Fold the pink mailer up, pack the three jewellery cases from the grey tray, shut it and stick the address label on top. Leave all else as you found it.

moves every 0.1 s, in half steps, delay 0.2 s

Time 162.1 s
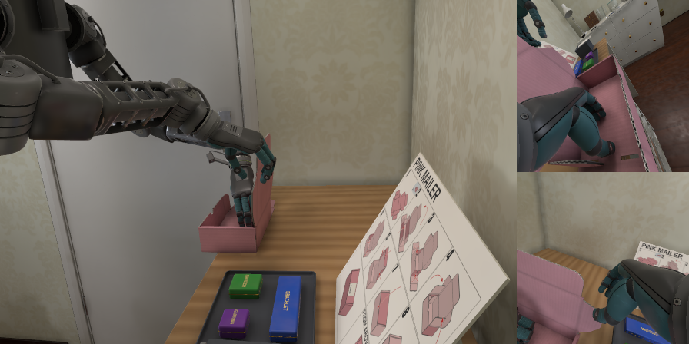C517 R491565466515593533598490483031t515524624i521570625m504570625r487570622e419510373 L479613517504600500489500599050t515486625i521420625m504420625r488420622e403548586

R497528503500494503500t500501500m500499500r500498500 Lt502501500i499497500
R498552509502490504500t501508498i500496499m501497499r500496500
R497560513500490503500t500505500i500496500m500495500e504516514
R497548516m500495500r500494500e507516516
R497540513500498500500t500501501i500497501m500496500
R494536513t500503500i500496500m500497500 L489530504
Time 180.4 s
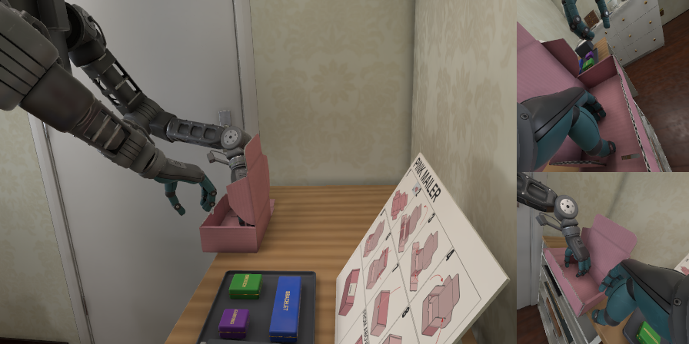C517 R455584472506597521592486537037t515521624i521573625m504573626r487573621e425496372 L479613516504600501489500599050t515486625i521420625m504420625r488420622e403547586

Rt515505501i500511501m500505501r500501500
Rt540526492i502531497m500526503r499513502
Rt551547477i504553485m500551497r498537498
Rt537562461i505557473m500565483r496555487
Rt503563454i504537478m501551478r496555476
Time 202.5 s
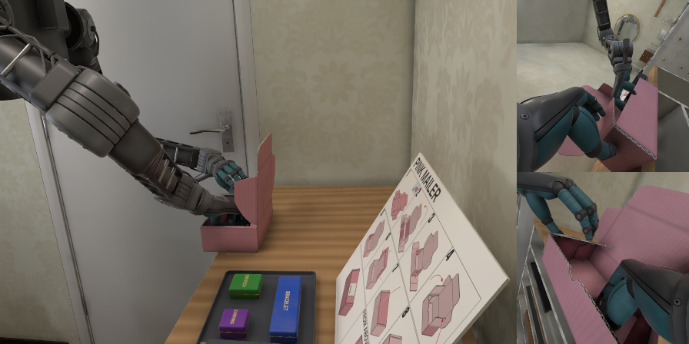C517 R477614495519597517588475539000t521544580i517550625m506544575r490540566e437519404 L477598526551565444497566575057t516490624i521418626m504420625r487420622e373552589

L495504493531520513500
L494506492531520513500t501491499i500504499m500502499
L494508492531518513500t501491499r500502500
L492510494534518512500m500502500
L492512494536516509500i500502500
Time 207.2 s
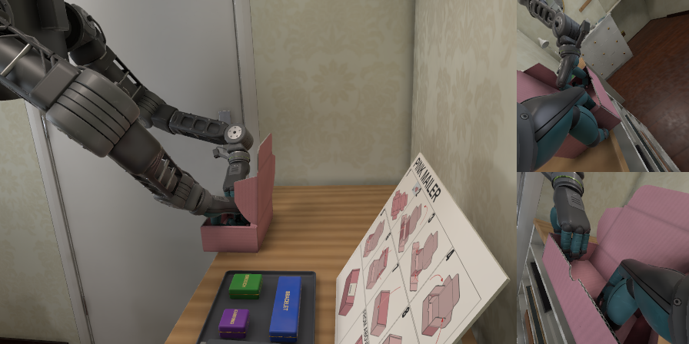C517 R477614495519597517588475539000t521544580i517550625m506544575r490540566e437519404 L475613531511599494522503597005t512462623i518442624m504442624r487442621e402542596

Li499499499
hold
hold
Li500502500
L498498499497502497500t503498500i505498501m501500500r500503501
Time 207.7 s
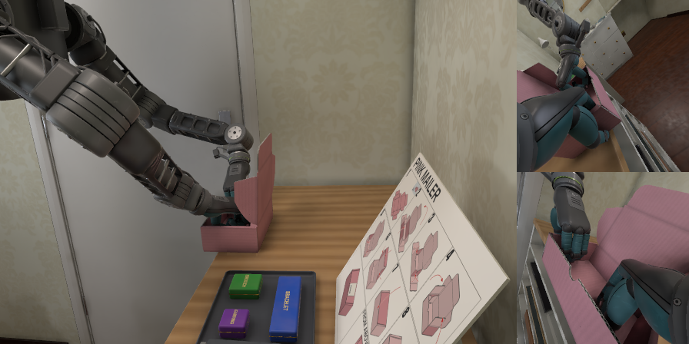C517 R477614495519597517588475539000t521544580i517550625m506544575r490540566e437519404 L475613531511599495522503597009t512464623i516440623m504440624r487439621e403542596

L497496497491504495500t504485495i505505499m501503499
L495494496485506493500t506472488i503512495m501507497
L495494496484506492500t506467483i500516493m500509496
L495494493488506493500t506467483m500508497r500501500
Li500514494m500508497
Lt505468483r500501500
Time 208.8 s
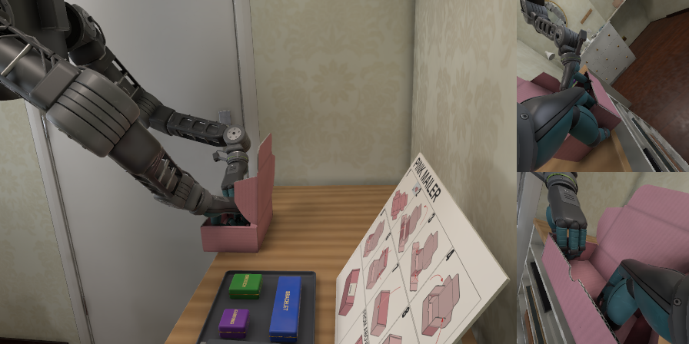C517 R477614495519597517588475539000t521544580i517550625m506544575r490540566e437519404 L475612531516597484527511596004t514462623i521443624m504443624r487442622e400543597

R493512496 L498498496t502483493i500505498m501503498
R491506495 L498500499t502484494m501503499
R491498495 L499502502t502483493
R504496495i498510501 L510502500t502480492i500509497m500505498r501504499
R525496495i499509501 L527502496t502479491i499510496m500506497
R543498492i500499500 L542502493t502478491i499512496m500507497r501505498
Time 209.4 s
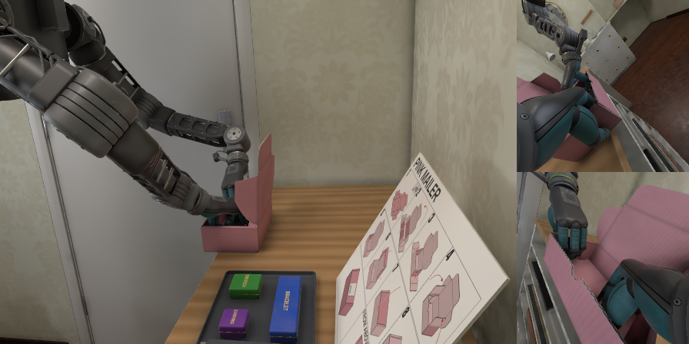C517 R475613494519597517589476539000t521544580i516557627m506544575r490540566e437519402 L475612531516597483527512596004t515461623i521441624m505442625r487442622e400543596

R549500488i501491498e511488506 L547502490
R546502488i502490497e511488506 L547502490t502478490i500513495m500508496
R546500491i501492498e509490508 L547502490t502479491m500508497
R543500492e506492508 L543502489t501480492i500511496m500507497r500503499
R538500492i500497499e505494507 L538502492t501481492
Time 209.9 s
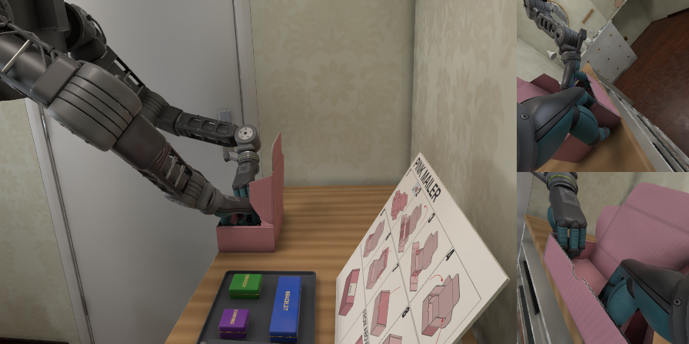C517 R487613491519597516589476539000t521544580i517549625m506544575r490540566e439517404 L486612529516597483527512595004t515460623i521441624m504442624r488443622e409542589

R529502493i500499500e503496505 L529502493t501482492i499510496
R519502495 L519502495t501483493i500509497m501506497
R510500498 L511502499t501485494
R504500498 L506502499i500508497
Lt500485494
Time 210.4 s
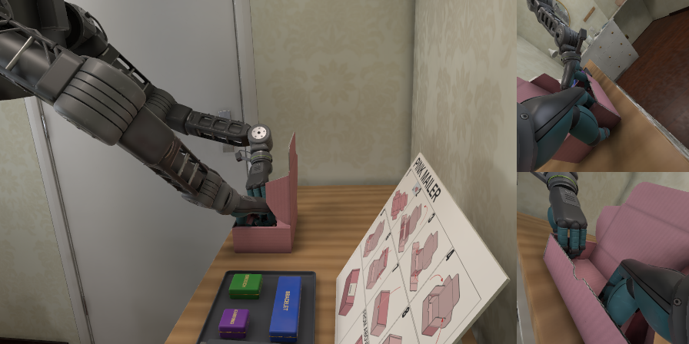C517 R493613490518597516589476539000t521544580i517548625m506544575r490540566e440515405 L493612527516597483527512595004t515461623i521441624m505442624r488443622e416541584

hold
Lt500484494i499509497
Lt500482493i500510497
Lt500482492
hold
Lt500483493
R502500501
hold
Lt500484494i499509497
hold
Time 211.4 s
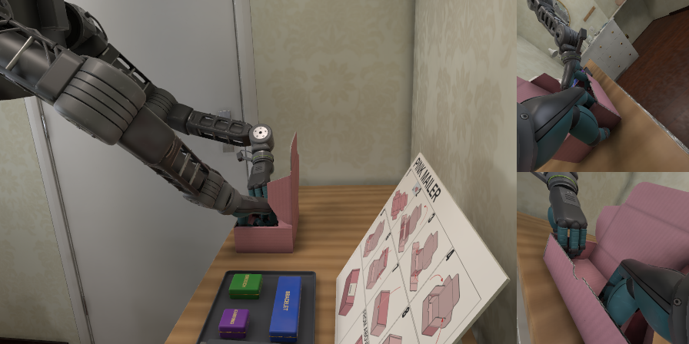C517 R494613490518597516589476539000t521544580i517548625m506544575r490540566e440515405 L493612527516597483527512596004t515461623i521441624m505442624r488443622e416541584

Lt500485494r500502499
Li499508497
R501506498 Lt499486494
R500512500
R500516500i500499500
R497520500 Lt500483493i500509496
R496520499i500502501 Lt500481492i500510496m500507497
L500502500i500511496
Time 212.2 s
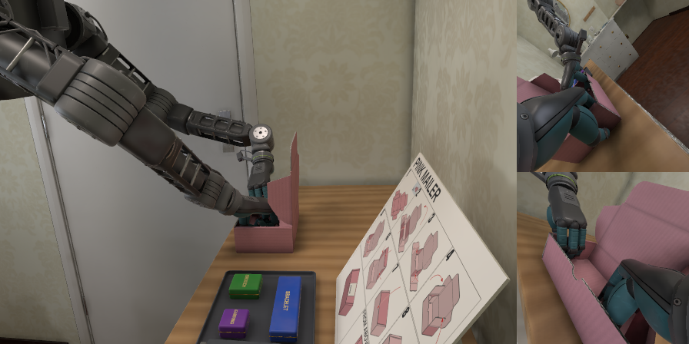C517 R495613490519597517589475539000t521544580i518545623m506544575r490540566e439516406 L493612527516597483527512596004t515461623i520441624m505442624r487443622e416540584

Lt500479491i500512496m500508497
Ri499505502 Lr500503499
Ri499506502 Lt500484494i500509497m500506498r500502499
R491524498 L498496499498494499500t500494498i499503499m500502499r500501500
Ri499506502 L495490496497490497500t500501500i500499500m500499500r500499500
L494484495497488495500t500502500i500497500m500497500r500497500
Ri498507502 L495478496498488496500t500499500i500499500m500500499r500500499
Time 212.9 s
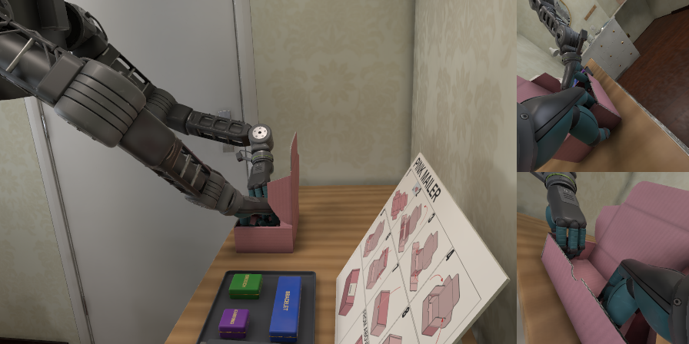C517 R495613490519597517589475539000t521544580i518545623m506544575r490540566e439517405 L493612527517597483524512596006t515463624i521441624m505442625r487442622e414541585

Ri498509503 L495474496503490503500t500499499i500498500m500498500r500498500
L501464496506492508500t500504499i500495500m500495500r500494500
Ri498508502 L508452494510490510500t500506500i500496501m500494501r500492500
Ri498509503 L514444493510486510500t500507500i500496501m500494501r500493500
L517446488509484508500i500498501
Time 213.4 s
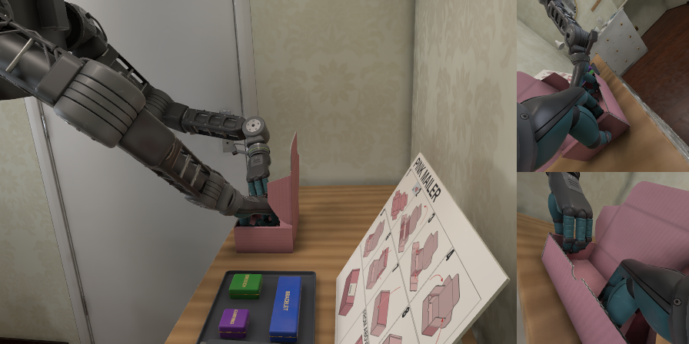C517 R495613490519597517589475539000t521544580i518545624m506544575r490540566e439517405 L494604526517598488515509598017t515469623i521436624m505437625r487436621e412540588

L521454481506484505500
Ri498510503 L523478472503486503500t500501500i500499500m499499500
L522502467502490501500i500499500
Ri498511503 L513516477
Ri498512503 L504520493
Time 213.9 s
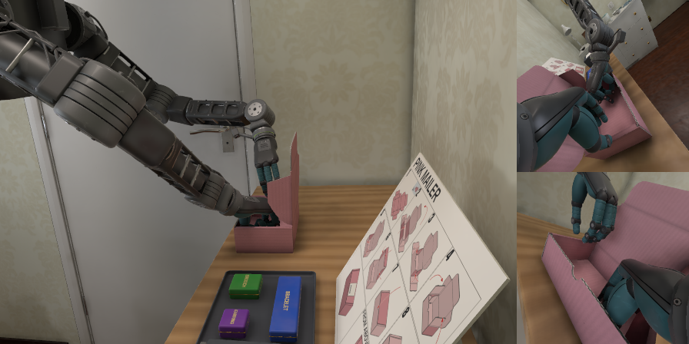C517 R495613490519597517589475539000t521544580i518545624m506544575r490540566e439517405 L499596520514599495502505600025t514474624i521434625m504433625r487433621e417538586

L499520504t501500501
L497526503
L494526501
Lt498502501
L492526501t497503501
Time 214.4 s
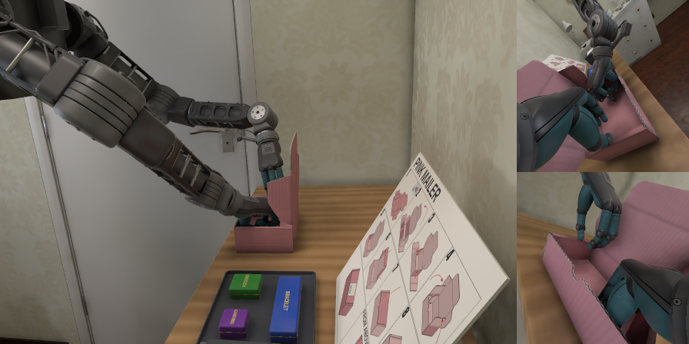C517 R495614490519597517589475539000t521544580i518545624m506544575r490540566e439517405 L501597519514599496501504600023t517472624i521433625m504433625r487433621e418538584

Ri497513504 Lt496503501
hold
Ri497514504 Lt496504502
Ri497515504 L492520504496500502500t495504502i500499500r500499500
L492496509495492506500t495505502
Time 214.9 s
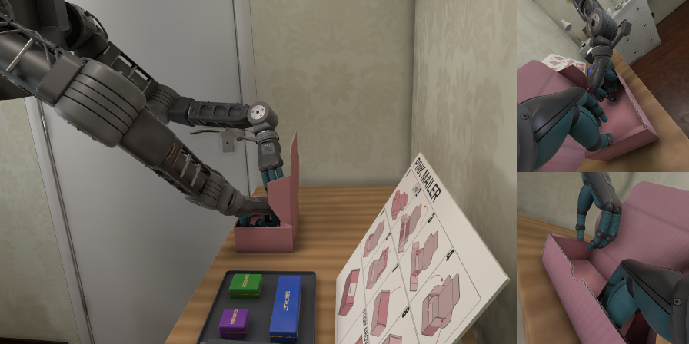C517 R495613490519597517589475539000t521544580i518545624m506544575r490540566e439517405 L501597519514599496501504600024t517472624i521433625m504433625r487433621e418538584

Ri497515504 L492470519492482509500t495506501i500499500m500499500
R496522499i497515504 L496458527491474511500
Ri497514503 L496462533491468514500t502500499i500499500m500498500r500499500
L495476532492466516500t503498499
Ri497514503 L496480533490466515500i500499500r500499500
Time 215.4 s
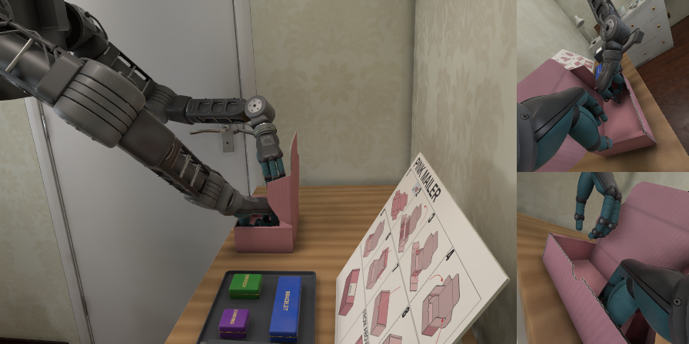C517 R494613490519597517589475539000t521544580i517547624m506544575r490540566e439516405 L499590523507600493484508598030t512477625i521432625m504432625r487432621e415538589

Ri497515503 L496480533490466515500i500499500
L497480532492464516500t501501500i500499500m500499500r500499500
L500480528492464516500e481496526
Ri497516504 L502478525490464515500t500501500i500499500
L505476522490464512500
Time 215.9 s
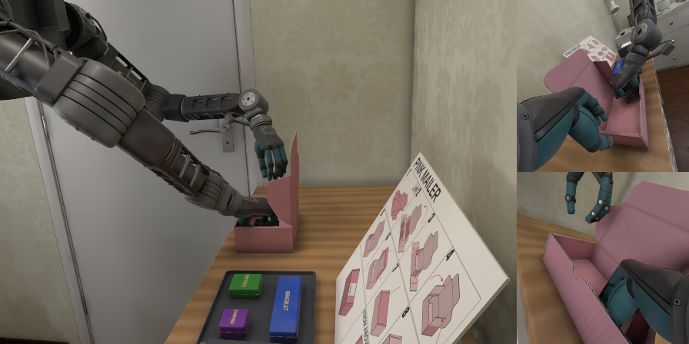C517 R494614490519597517589475539000t521544580i517547624m506544575r490540566e439517405 L499585531496599486453511588030t515476625i521431625m504430625r487430622e410538595

L511474515491464511500
L519470508491464508500
L525468505491462505500
L527466502492462504500
L528466500492462504500
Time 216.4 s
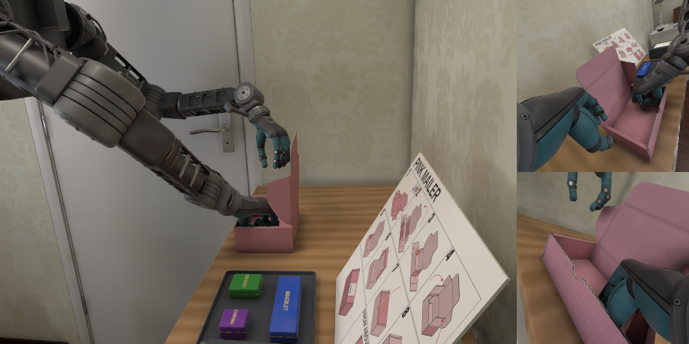C517 R494613490519597517589475539000t521544580i517547624m506544575r490540566e439516405 L502578533494597475427512567031t515476625i521430625m504430625r487430622e407538598

L531464497492462504500
L530466499492462504500
Ri497516504 L529466496490462502500
L531468497490462502500
L536474494492466504500
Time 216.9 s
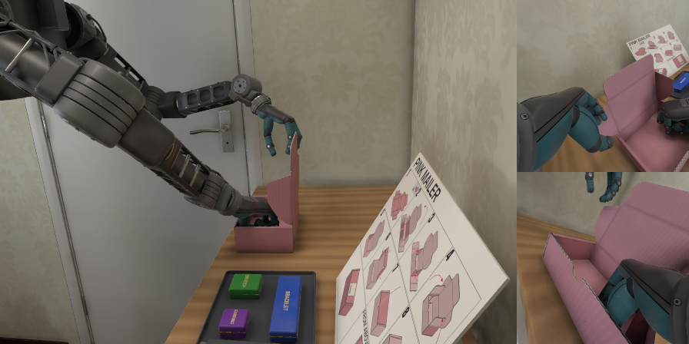C517 R494613490519597517589475539000t521544580i517547624m506544575r490540566e439516405 L510569532500595467408513538031t515476625i521430625m504430625r487430622e407540595

L540482492495474503500
Ri497515504 L536494494497484503500
L528504494
Ri497515504 L517508496
Ri498514503 L508504499
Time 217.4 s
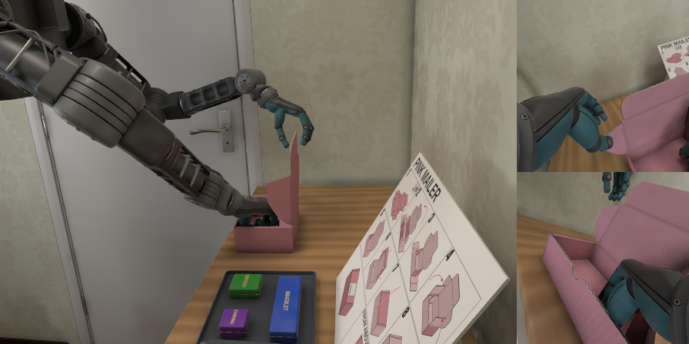C517 R494613490519597517589475539000t521544580i517547624m506544575r490540566e439516405 L520565530505593464402512519031t515476625i521430625m504430625r487430622e412540589

hold
Ri497515504
Ri497516504
Ri497515504
Ri497514504 L498506499t500498500i500501500r500502500
L497528495500498500500t500492498i500504499m500502499
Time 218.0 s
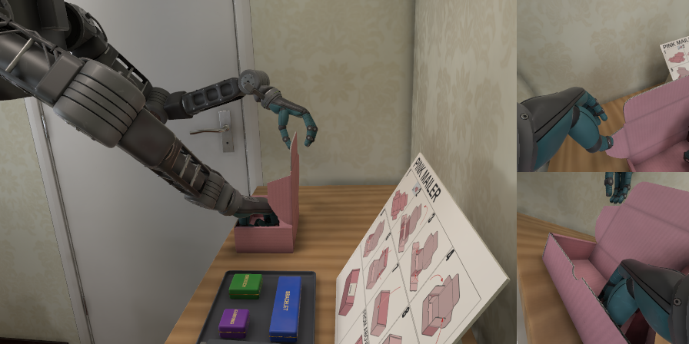C517 R494613490519597517589475539000t521544580i517548624m506544575r490540566e439517405 L521566530505593464403512519031t515476625i521430625m504430625r487430622e413540588

Ri498512503 L495550488498496499500t500495500i500505500m500505500r500504500
Ri498510503 L493556484498496499500t501493498i500504499m500502499
Ri498511503 L494548485501496498500t502484496i500508498m501505499r500504500
Ri498509503 L495542488t500501500i500501500m501500500r500504500
Ri499508502 L493536489t500491498i500506499m500504500
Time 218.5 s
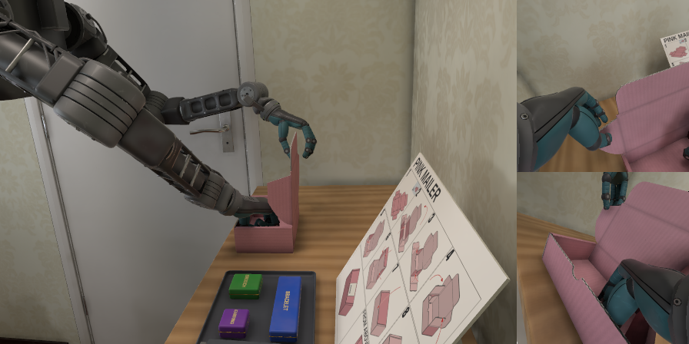C517 R495613490519597517589475539000t521544580i517547624m506544575r490540566e439517405 L520575527507593464402513516016t516466623i521436624m504434624r487434622e410543585

Ri498511502 L495524493t502482492i499512496m500507498
Lt504469485i499519493m500511496
Lt503476488r500503500
R496522499 Lt502486494i500512496m500504499r500505500
Ri498512503 Lt502482491i499516494m500506499
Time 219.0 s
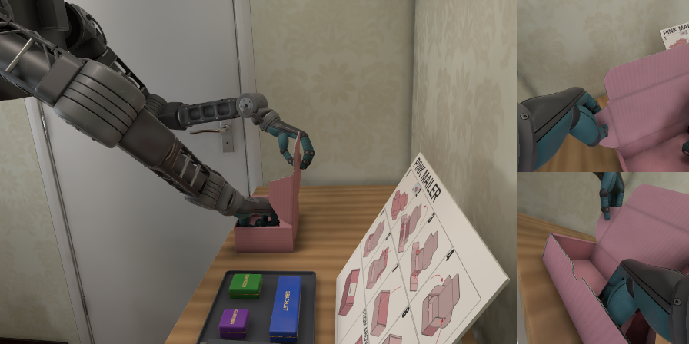C517 R494614490519597517589475539000t521544580i518546624m506544575r490540566e439517405 L519581525507593464402513516000t516454619i521442623m504441623r487438622e409545584

Lt503480490i499517493m500506498
Ri498513503 L499500502t503477488i499519492m500508497r500503500
Li500520491r500503500
Lt503476487m501508497r500503500
Ri498514503 Li500521491m501508497r501506498
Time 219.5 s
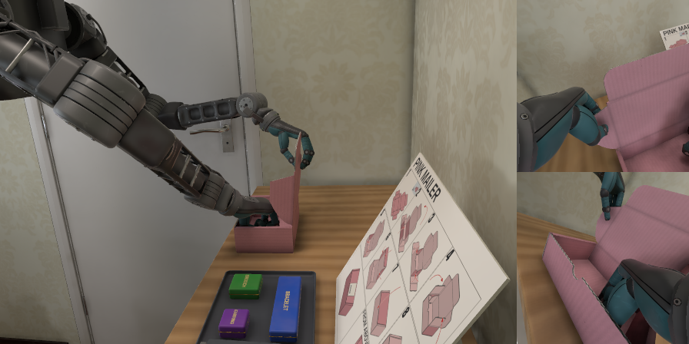C517 R494614490519597517589475539000t521544580i517546624m506544575r490540566e439517405 L519580525507593464402513516000t516454620i519443624m504443623r487443622e409545584

Lt502475486r501507497
hold
Ri497515503
hold
L498502499500498500500
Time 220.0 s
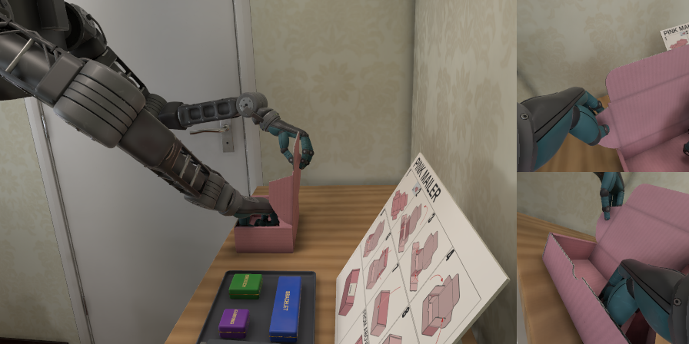C517 R494614490519597517589475539000t521544580i517546624m506544575r490540566e439517405 L519580526507593464402513516000t517456621i526444624m504444624r487444622e409545584

Ri497516504 L497502497500486503500
L496502499500474503500i494520490
L494502498502466504500
L494502498503462503500
L494504501503462503500
L493504502503462503500
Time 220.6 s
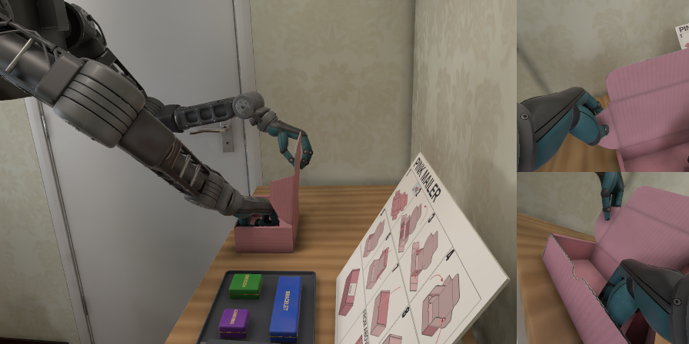C517 R494613490519597517589475539000t521544580i517547624m506544575r490540566e439517405 L519580525513594467401511495000t516456621i522444624m504444624r487444622e406548578

L493504502503462503500
L493504502503460503500e494510469
L493506502503460500500e503504484
L493506502503462500500e508500491
Ri498514503 L490504500503462500500e510496488
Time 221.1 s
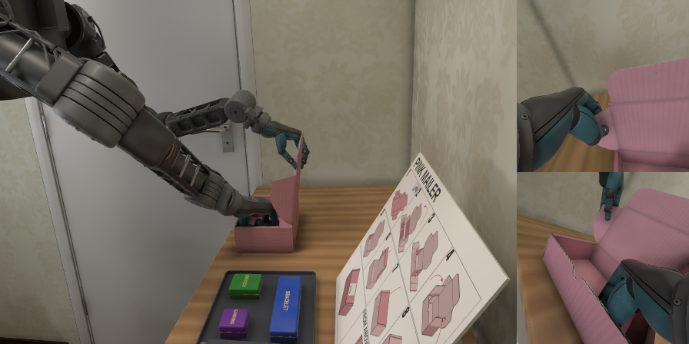C517 R494613490519597517589475539000t521544580i517548624m506544575r490540566e439517405 L518580525521594473406511466000t516456621i522445624m504444624r487443622e404552570

R496524499 L490504500503462503500e516494487
L491506498502460501500e520492485
Ri498512502 L493506499502460501500e524492483
L493506499503462500500e527488483
Rt500499500 L493506499503464503500t504477488i498518491r501506498e528488484
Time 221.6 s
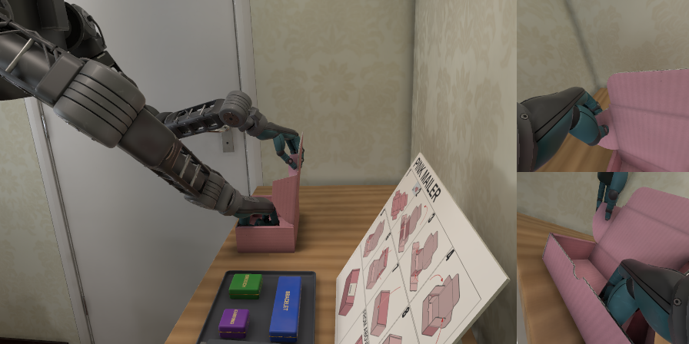C517 R494613490519597517589475539000t521545580i517549625m506544575r490540566e439517405 L517580524529594483422513438000t516456621i522445624m504444624r487443622e408550567

L489504501502476501500t503483492i498514493m500505497r501505498e519490495
L485504503t502488496i498510496m500503499r501504499e508494509
L481502505t500496499i498504499m500501500r500501499e500496518
Ri498513503 L481502505t500501500i501499500m500499500r500499500e499498517
L479500501t500502499i500496500m500497499r500497499e495502512
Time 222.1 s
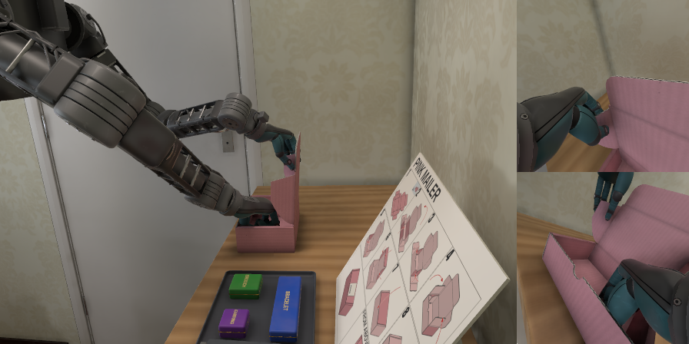C517 R495614490519597517589475539000t521544580i517548625m506544575r490540566e439517405 L515580524531594491436514424000t516457622i521445624m504443624r487442623e412548567

L477500499t500499499i500499500m500500499r500501499e491504508
L474498497t500501500i500498500m500499500r500500499e488506505
L472500493t500508501i500493500m500494500r500495499e487506503
Ri498512503 L471500484t500511502i500492501m500491501r501494499
L472502477t500511502i499492500m500492500r501493499
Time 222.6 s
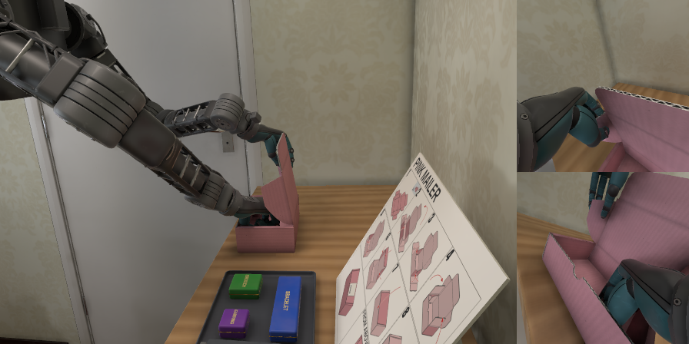C517 R495613490519597517589475539000t521544580i517548625m506544575r490540566e439517405 L509579524531595491436514424003t516459622i522442625m504440624r486438623e409549570

L479500469t499509501i499492500m501493500r501495499
L484500466t499506501i498495500m501496500
Ri498511503 L492500472t500504501r501500499
Li499506500r501502499
Ri498510502 Li500510499m500504499r500502500
